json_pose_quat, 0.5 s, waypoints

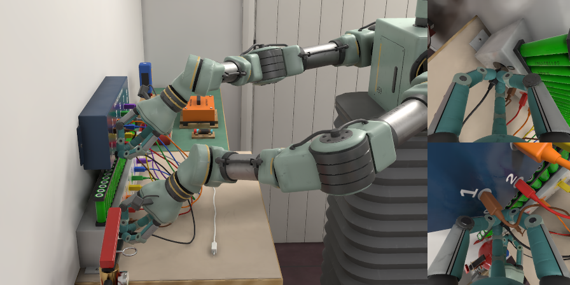R 730 139 203, 72 7 -69, -69 -7 -72, 2, tips 0 -4 142, 11 4 145, -11 4 145. L 715 256 67, 72 -13 -68, 67 -11 73, 3, tips 0 4 143, 10 -8 144, -12 -4 145. Base. Camera 549 1194 635, -2 -93 -37, -100 2 0
{"right": {"position": [0.730, 0.139, 0.203], "rotation": [0.293, -0.682, 0.616, -0.264], "gripper": 0.002, "thumb": [0.000, -0.004, 0.142], "index": [0.011, 0.004, 0.145], "middle": [-0.011, 0.004, 0.145]}, "left": {"position": [0.715, 0.256, 0.067], "rotation": [0.306, 0.700, 0.592, 0.255], "gripper": 0.003, "thumb": [0.000, 0.004, 0.143], "index": [0.010, -0.008, 0.144], "middle": [-0.012, -0.004, 0.145]}, "base": [0.000, 0.000, 0.000]}

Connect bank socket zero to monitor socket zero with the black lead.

{"right": {"position": [0.732, 0.140, 0.202], "rotation": [0.292, -0.682, 0.617, -0.264], "gripper": 0.023, "thumb": [0.000, -0.020, 0.147], "index": [0.016, 0.009, 0.146], "middle": [-0.016, 0.010, 0.146]}, "left": {"position": [0.717, 0.257, 0.065], "rotation": [0.306, 0.700, 0.592, 0.256], "gripper": 0.011, "thumb": [0.000, 0.008, 0.143], "index": [0.012, -0.009, 0.145], "middle": [-0.016, -0.005, 0.145]}, "base": [0.000, 0.000, -0.001]}
